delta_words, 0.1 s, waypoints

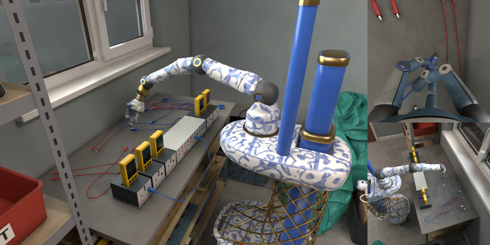R -326 668 1263, -44 86 -25, -59 -7 81, 12, tips 0 -4 142, -18 -11 96, -5 16 146. Base. Camera 1501, -2 47 88, 100 4 0

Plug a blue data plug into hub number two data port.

R up 1 tipaway 0 open 1t500519486i500500500m509475489 B500500500
